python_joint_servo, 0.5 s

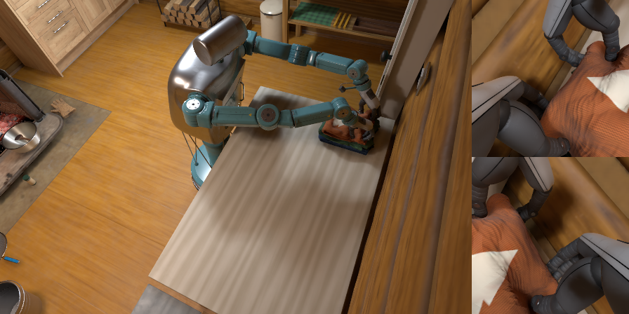R joints 100 -9 -64 23 51 -58 18, 763 -13 81, 3 0 -100, 97 25 3, 29, tips 16 22 124, 21 66 125, 4 68 126. L joints 95 6 -51 32 58 -62 -10, 771 112 83, 4 0 -100, -88 48 -3, 31, tips 16 -23 125, 21 -69 126, 4 -70 125. Torso joints 176. Base. Camera 697 -930 1223, -30 47 -83, 92 38 -11
right.servo_j([1.738, -0.158, -1.115, 0.398, 0.897, -1.016, 0.307])
right.gripper.move(0.029)
right.move_thumb(0.016, 0.022, 0.124)
right.move_index(0.021, 0.066, 0.125)
right.move_middle(0.004, 0.068, 0.126)
left.servo_j([1.660, 0.096, -0.893, 0.564, 1.006, -1.084, -0.177])
left.gripper.move(0.031)
left.move_thumb(0.016, -0.023, 0.125)
left.move_index(0.021, -0.069, 0.126)
left.move_middle(0.004, -0.070, 0.125)
torso.move(0.176)
base.move(0.000, 0.000, 0.000)

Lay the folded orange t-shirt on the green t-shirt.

right.servo_j([1.771, -0.093, -1.246, 0.529, 0.980, -1.036, 0.397])
right.gripper.move(0.073)
right.move_thumb(0.015, 0.002, 0.124)
right.move_index(0.021, 0.089, 0.125)
right.move_middle(0.004, 0.089, 0.125)
left.servo_j([1.664, 0.127, -0.893, 0.645, 0.994, -1.107, -0.135])
left.gripper.move(0.071)
left.move_thumb(0.015, -0.003, 0.125)
left.move_index(0.021, -0.089, 0.126)
left.move_middle(0.004, -0.089, 0.125)
